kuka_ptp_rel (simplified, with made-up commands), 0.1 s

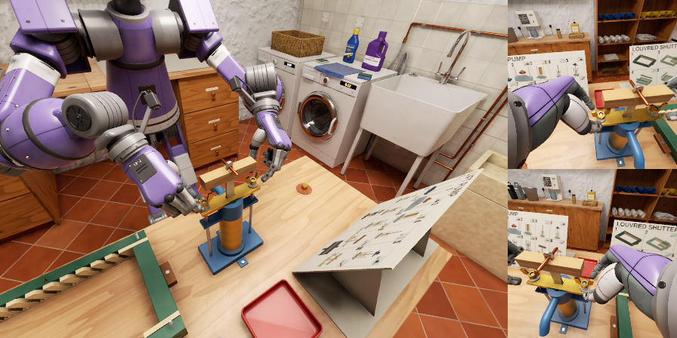R joints 69 35 -43 107 44 -73 65, 567 -67 234, 5 50 -87, 99 -10 0, 15, tips 15 25 125, 15 68 125, 6 43 74, -10 40 66. L joints 60 28 -28 110 36 -82 60, 564 92 235, 10 -49 -87, -98 -20 0, 16, tips 15 -25 125, 15 -68 126, 6 -43 75, -10 -40 66. Torso joints 474. Base. Camera 877 -166 572, -61 48 -63, 58 81 5

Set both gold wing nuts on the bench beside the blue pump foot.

R: PTP_REL {A1 -0.04, A2 0.07, A3 0.04, A4 0.06, A5 0.04, A6 0.02, A7 -0.01}
R: GRIP(7.9)
R: SET_thumb({thumb_x 1.1, thumb_y 2.2, thumb_z -0.1})
R: SET_index({index_x 0.2, index_y -1.8, index_z -0.1})
L: PTP_REL {A1 -0.07, A2 -0.06, A3 -0.09, A4 0.06, A5 -0.15, A6 0.02, A7 0.08}
L: GRIP(7.3)
L: SET_thumb({thumb_x 0.0, thumb_y -3.0, thumb_z 0.0})
L: SET_index({index_x 0.0, index_y 3.0, index_z 0.0})
